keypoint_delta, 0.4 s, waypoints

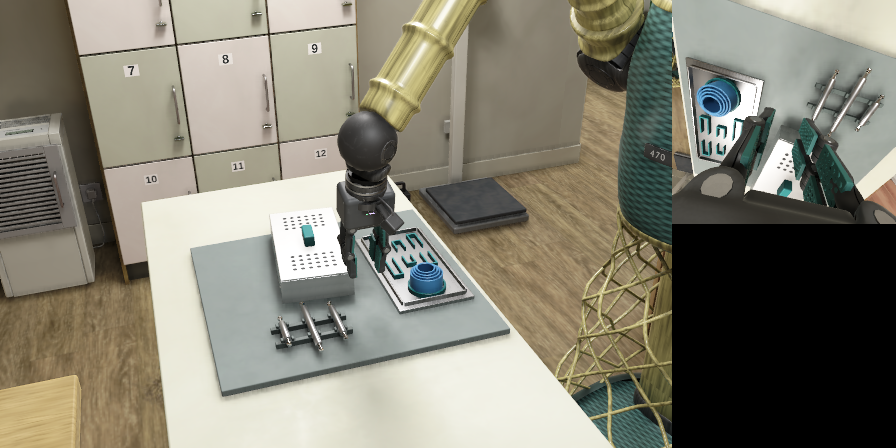R 17 642 1044, -5 98 20, -96 1 -27, 35. Base. Camera 763, -2 48 88, 100 4 0

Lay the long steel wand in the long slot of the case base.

R417537433486488542486487542 B500500500
